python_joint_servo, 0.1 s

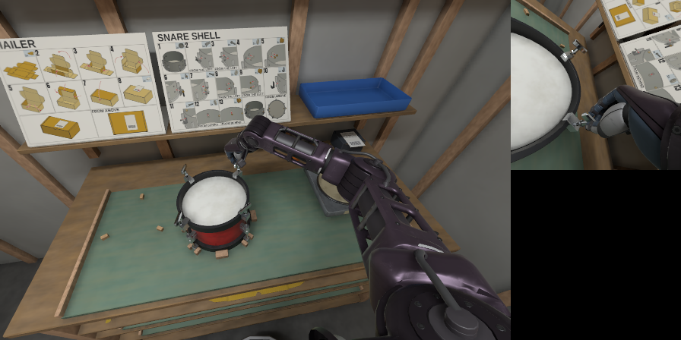R joints 61 40 -62 86 53 -61 6, 612 -166 227, 10 -16 -98, 84 54 0, 3, tips 13 31 105, 20 46 106, 5 48 105, -9 36 47, -19 36 43. Torso joints 835. Base. Head -22 46. Camera 126 -33 708, 64 -26 -72, -37 -93 0
arm.servo_j([1.069, 0.698, -1.080, 1.494, 0.926, -1.061, 0.103])
arm.gripper.move(0.003)
arm.move_thumb(0.013, 0.031, 0.105)
arm.move_index(0.020, 0.046, 0.106)
arm.move_middle(0.005, 0.048, 0.105)
arm.move_ring(-0.009, 0.036, 0.047)
arm.move_little(-0.019, 0.036, 0.043)
torso.move(0.835)
base.move(0.000, 0.000, 0.000)
head.move(-0.384, 0.801)

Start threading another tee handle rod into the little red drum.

arm.servo_j([1.087, 0.710, -1.072, 1.398, 1.210, -0.991, -0.339])
arm.gripper.move(0.000)
arm.move_thumb(0.015, 0.043, 0.101)
arm.move_index(0.019, 0.038, 0.103)
arm.move_middle(0.005, 0.043, 0.103)
arm.move_little(-0.018, 0.036, 0.043)
head.move(-0.382, 0.800)
